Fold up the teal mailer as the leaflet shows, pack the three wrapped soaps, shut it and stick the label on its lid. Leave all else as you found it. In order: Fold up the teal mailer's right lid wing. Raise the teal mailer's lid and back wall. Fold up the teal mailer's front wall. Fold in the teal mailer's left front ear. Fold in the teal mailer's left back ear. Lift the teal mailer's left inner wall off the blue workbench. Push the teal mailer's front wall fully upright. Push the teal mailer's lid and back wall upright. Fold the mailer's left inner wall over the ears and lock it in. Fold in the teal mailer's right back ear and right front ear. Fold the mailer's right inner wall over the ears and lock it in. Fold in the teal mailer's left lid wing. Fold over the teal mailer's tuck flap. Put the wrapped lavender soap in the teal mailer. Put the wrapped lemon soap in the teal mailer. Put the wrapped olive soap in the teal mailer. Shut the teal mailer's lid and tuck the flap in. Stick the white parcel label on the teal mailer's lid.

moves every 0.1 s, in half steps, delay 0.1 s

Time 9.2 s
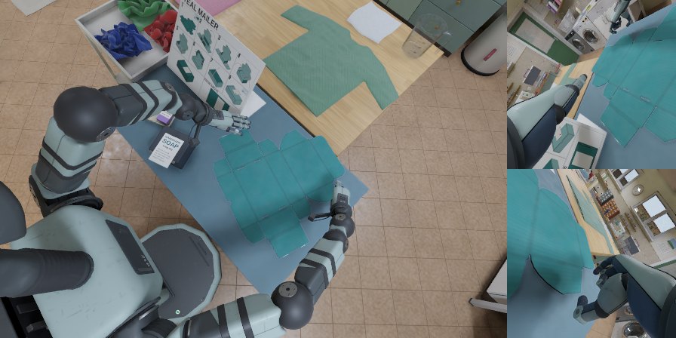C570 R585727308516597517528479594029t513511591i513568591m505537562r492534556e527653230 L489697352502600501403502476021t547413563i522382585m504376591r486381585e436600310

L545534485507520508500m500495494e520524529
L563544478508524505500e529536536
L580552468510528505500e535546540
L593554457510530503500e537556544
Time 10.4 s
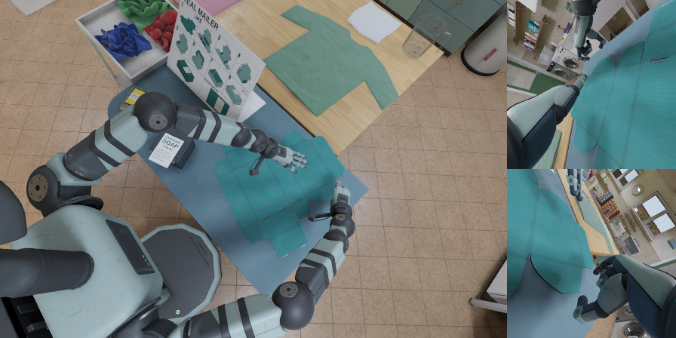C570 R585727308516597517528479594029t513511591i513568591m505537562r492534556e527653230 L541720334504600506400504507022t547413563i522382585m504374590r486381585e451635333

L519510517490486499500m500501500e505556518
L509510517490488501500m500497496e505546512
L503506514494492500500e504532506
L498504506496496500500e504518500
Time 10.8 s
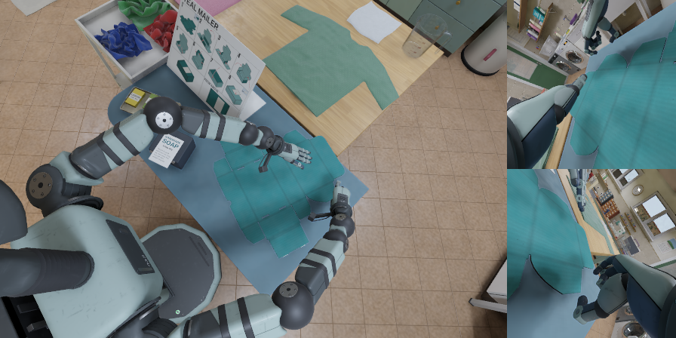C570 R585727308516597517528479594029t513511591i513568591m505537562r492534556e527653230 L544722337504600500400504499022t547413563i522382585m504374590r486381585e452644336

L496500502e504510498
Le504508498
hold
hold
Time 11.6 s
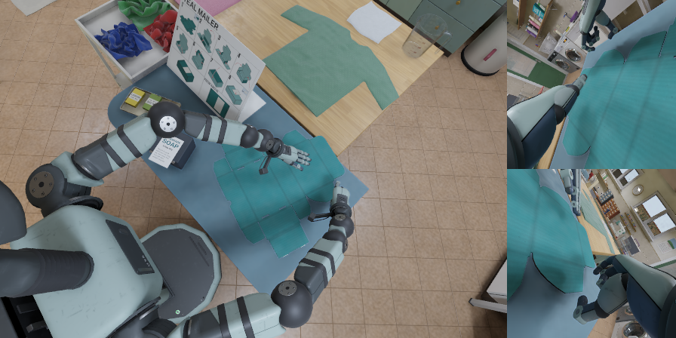C570 R586730308516597517528479594029t513511591i513568591m505537562r492534556e527656231 L544729336504600500400504499022t547413563i522382585m504374589r486381585e453649335

R498516500502498498500 L497548490
R498514500 L495542492
R498512498 L494534496
R496510498 L490528497
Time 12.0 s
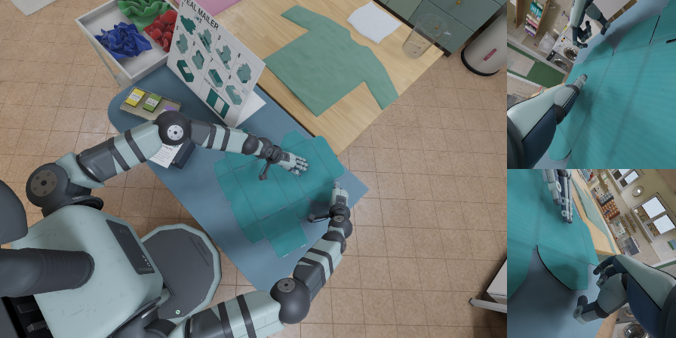C570 R586734308517597518527478594029t513511591i513568591m505537562r492534556e527660232 L544739334504600500400504498023t547413563i522382585m504373588r486381585e455656333

R496508500 L488524499
R496506500 L486528499500500502500m500502502
R498508500 L486532499i501498497m500500499r500498497
R500510500 L484536499m500503503
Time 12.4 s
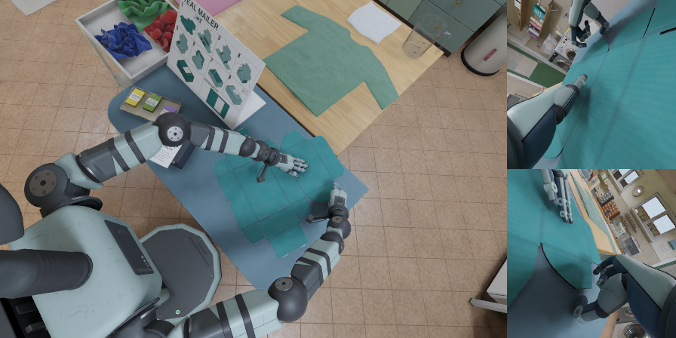C570 R586735308517597518527478594029t513511591i513568591m505537562r492534556e527662232 L544741334508600501400508498026t547413563i522380582m504369584r486379583e454658335

L484534499i501499498m500502501r499499498
Li501502502m500504504r499500499
Li501501500m500504504r499503502
Li501503502m500505504r499501500
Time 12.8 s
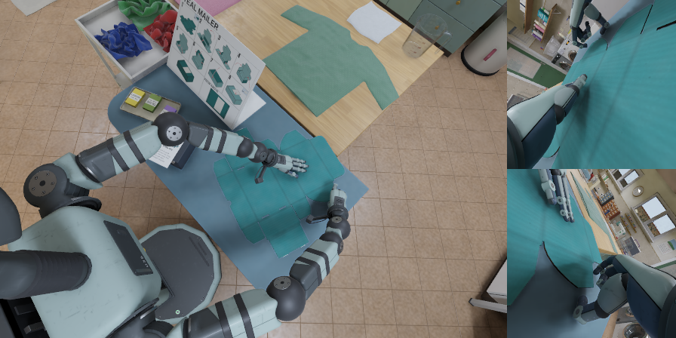C570 R586736308517597518527478594029t513511591i513568591m505537562r492534556e526663233 L543742334510599501401510498027t547413563i522378580m504368581r485377581e454659335

Li501501500r499503502
R496502504 Li501503501r499502500
R495502508 Li501502501m500505504r499504502
R493500513t500500499 Li501505505m500507507r499503501
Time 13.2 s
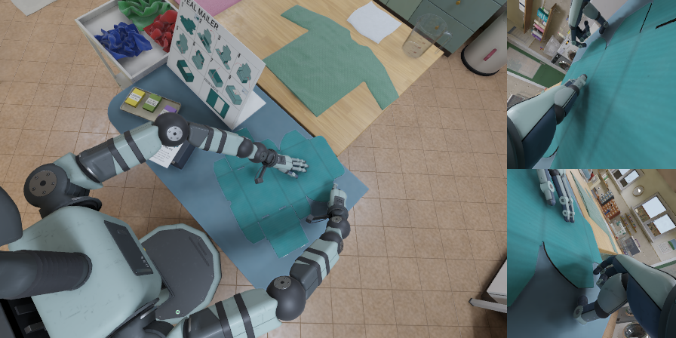C570 R586736309517597518527478594029t512511591i513568591m505537562r492534556e526663233 L543743334509600501400509498029t547413563i522376576m504366577r485375577e454659335

R491500517 Li501504505r499505504
R489500519500500500500 Li501505506m500508510
R489500517 Li501505507m500509511
Rt501500500 Lm500509512r499504506
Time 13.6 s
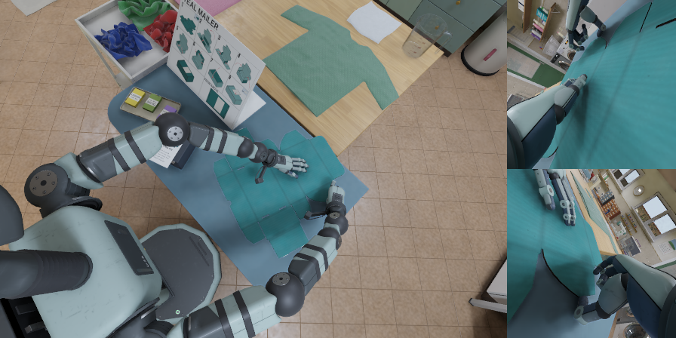C570 R584736311517597518527478594030t510510591i513568591m505537562r492534556e526663235 L543743334509600501400509498029t547413563i522377577m503367578r485376577e454659335

Li501506507m500510512
R495500508t504500500 Li501506507m501510513r500505507
Li501508509
Rt505501499 Li502506508m501511513r500505506
R493500511 Lr500505506
R491500513t505502499 Li502506507m501511513r500505506
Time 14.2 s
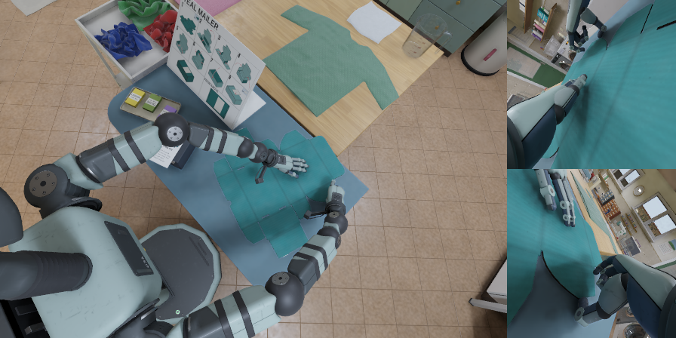C570 R584736311517597518527478594030t511509591i513568591m505537562r492534556e526663235 L543742334510600501401510498027t547413563i522378579m504368581r485377580e454659335

Lm501512513r500505506
Rt506502499 Li502507507r500505506
Lm501513514r500504505
Rt507502499 Lr500505506
Li501506507m501513514
R491492513502498498500t507503499 Li501507507m501515515
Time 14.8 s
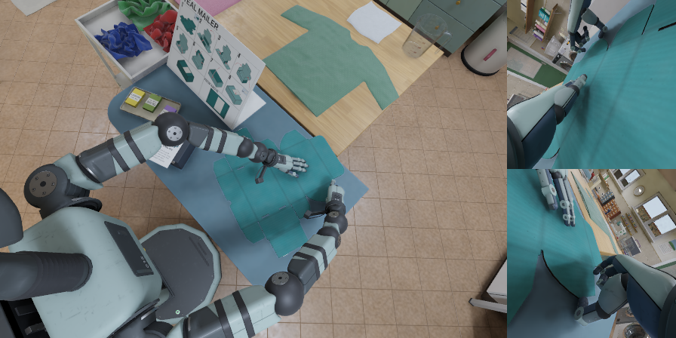C570 R584736311517597518527478594030t511510591i513568591m505537562r492534556e525663236 L544742334511599501401511498026t547413563i523379581m504369583r485378582e454658336

R487484515502496496500 Li501506507
R487474515504496494500 Li502506506
R487470517504496494500t507502498 Lm501515514
R483470521503494492500
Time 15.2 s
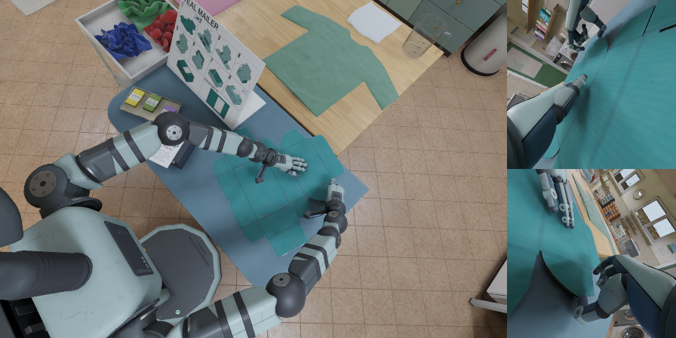C570 R584732312520596519524476594029t512510591i513568591m505537562r492534556e526659234 L544742335511599501401511497025t547413563i522380582m503370584r485379583e453658336

R482470527503492492500 Lm502515515
R478470534503492492500t507502498 Li503504504m502516515r501503503
R475474538501492490500
R473482544501492490500
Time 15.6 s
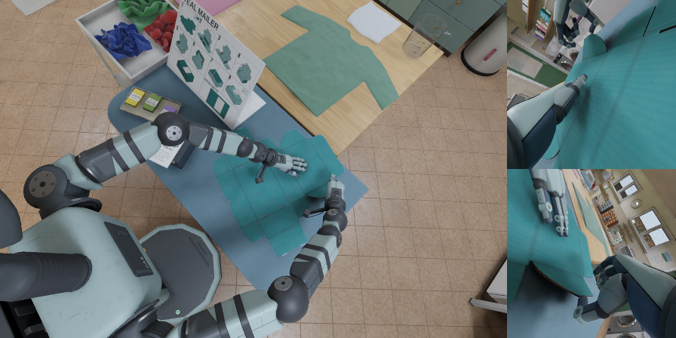C570 R582725315526594522517473595028t513511590i513568591m505537562r492534556e526653234 L544742334511599501401511497025t547413563i522381583m503370585r484379583e454658336

R473492546499492490500
R473504544497492490500 Lr501502502
R477512542497494490500t505497500 Li503503503m502516514
R485522539495494492500t504496500 Lr501502502
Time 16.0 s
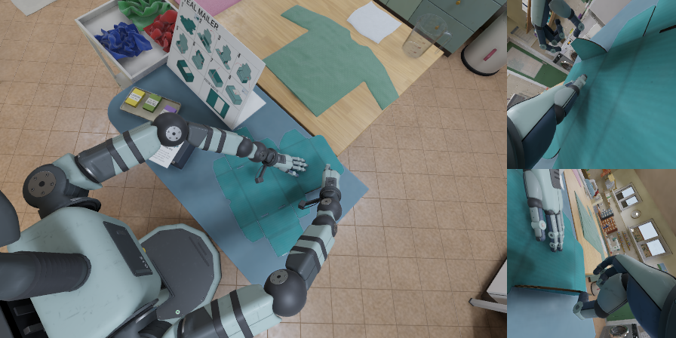C570 R577721324532592523510473596024t515515589i513568591m505537562r492534556e524651240 L543742335511599501401511497025t547413563i523380582m504370584r485379582e454659335

R489530537493494490500t503494500 Lm502517515
R492538531493494490500t501493501
R492528531495494488500t500495500 Lm501518516
R494530526493496488500t499496500
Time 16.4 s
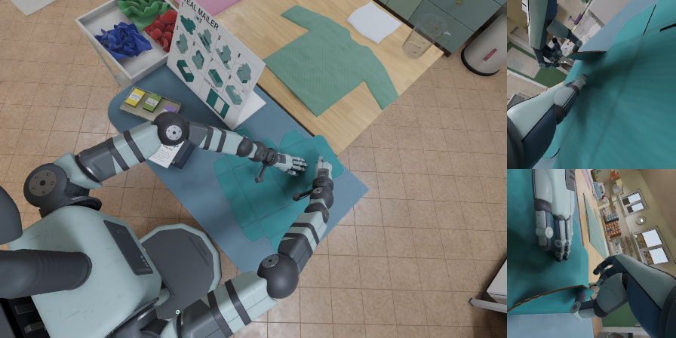C570 R575727332538590520503477597030t518510591i513568591m505537562r492534556e520657247 L543742335511599501401511497026t547413563i523380581m504370584r486379582e453658336

R496530524493496490500t499497499 Li501503504m501518516
R497522514496498494500t498498499 Lm501519516
Rt497500499
Rt496500499 Lm501519517
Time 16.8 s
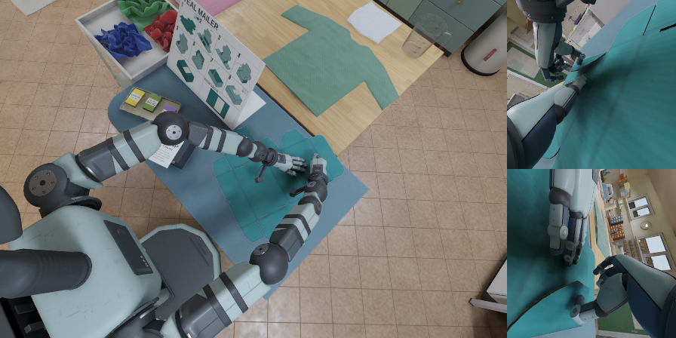C570 R574731335542589518500480598031t516508591i513568591m505537562r492534556e517662251 L543742335511599501401511497026t547413563i523380582m504370584r486379582e454658336

Rt497501499
Rt498501499 Lm501519517
Rt499501499 Li501503503m501520517
R502502500
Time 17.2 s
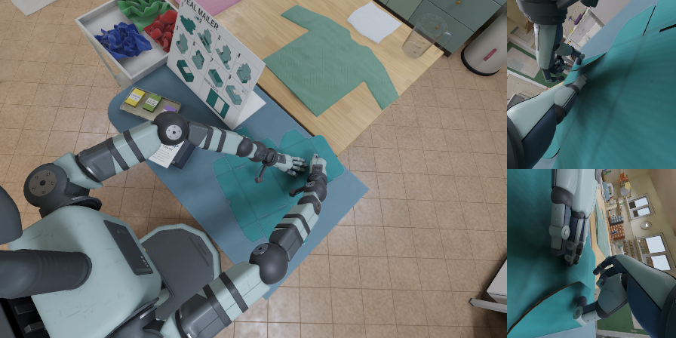C570 R574731335542589518500480598030t512510591i513568591m505537562r492534556e517662251 L543742335511599501401511497026t547413563i523380582m504370584r485379582e454658336

R504504500 Li502502502m501521518
hold
Lr500502502
Li502502501
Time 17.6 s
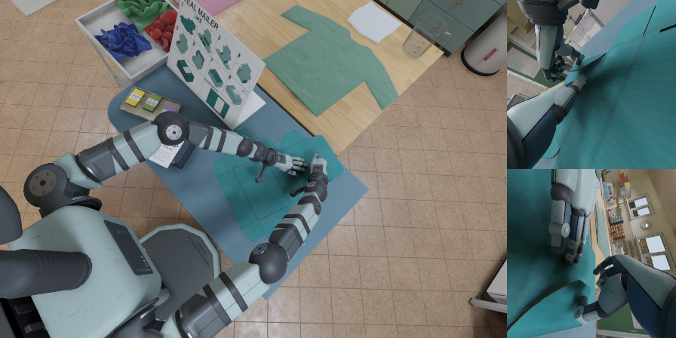C570 R575731335542589518500480598029t512511590i513568591m505537562r492534556e517663251 L543742335511599501401511497025t547413563i523380582m503370584r485379582e454658336

Lm502522518
R502500498498498496500t501502500i500498500 Lr500502503
R504496494495492486500t501505500i500495500 Li501503503m502522519
R505492488490486477500t501505500 Lm502523519r500501502
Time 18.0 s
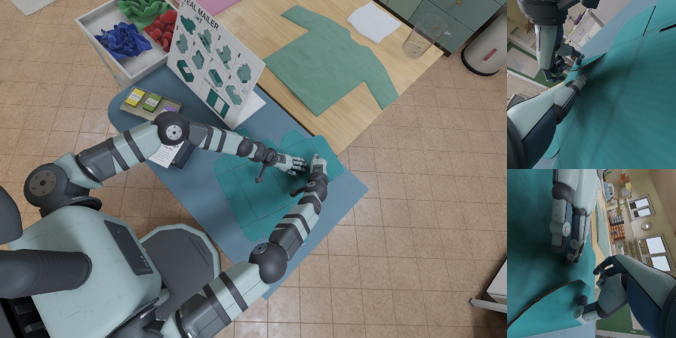C570 R575731334547587517495483598025t513513590i513565591m505537562r492534556e517662251 L544742335511599501401511497025t547413563i523380581m504370584r485379582e454658336

R509488485490484473500i500495500 Li501503503
R511490485490484473500t501503500i501495500 Li501503503
R511492483492484472500i501495500
R511492481492486474500t500497500i500495500 Lm502524519r501502502
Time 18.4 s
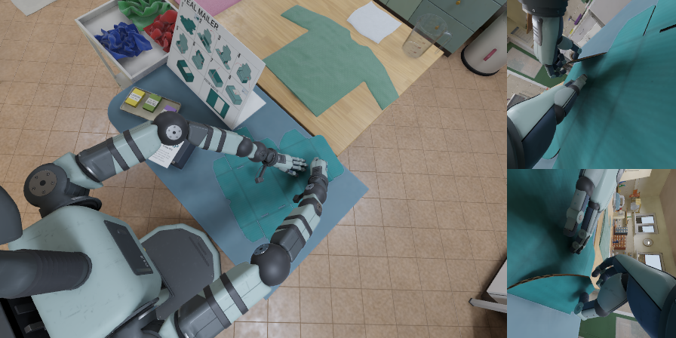C570 R578728332560578518483490598019t513516590i514560591m505537562r492534556e518656250 L544742335511599501401511497025t547413563i523380582m504370584r485379583e454658336

R513494479494488474500i500495500 Lr501501501
R515494479494488476500i501495500e509494485
R514496477497490480500i501495500e509496483 Lm502524519
R513494479497494484500i500495500 Lr500501500
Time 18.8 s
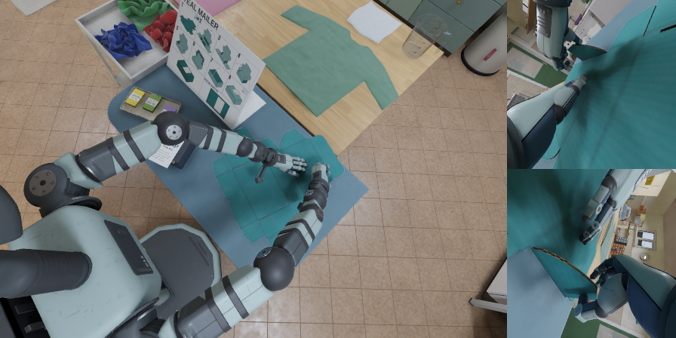C570 R581727327571567521474498596020t513513590i515555592m505537562r492534556e520653247 L544742335511599501401511497025t547413563i523381582m504371585r485379583e454658336

R509496481499496490500i500495500
R507498483500498496500i500495500 L486528495
R507500487i501495500 L490522497r501501501
R505500492i501495500 L494514498m502525519r501500501
